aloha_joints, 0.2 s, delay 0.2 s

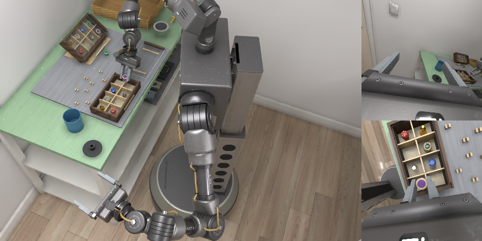R joints 95 48 -113 138 -49 -21 -75, 396 -187 101, 19 38 -91, 91 -42 1, 25. L joints -17 42 59 123 -64 17 -111, 419 472 285, 85 -52 -7, -52 -85 7, 110. Torso joints 752. Base. Camera 145 936 1401, -2 -56 -83, -100 -3 4
[-0.294, 0.726, 1.034, 2.145, -1.110, 0.302, -1.938, 1.00, 1.652, 0.836, -1.978, 2.406, -0.863, -0.370, -1.303, 0.23, 0.752, 0.000, 0.000, 0.000]

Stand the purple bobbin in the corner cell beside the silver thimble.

[-0.295, 0.726, 1.037, 2.146, -1.110, 0.303, -1.937, 1.00, 1.602, 0.840, -1.981, 2.427, -0.853, -0.396, -1.372, 0.19, 0.752, 0.000, 0.000, 0.000]
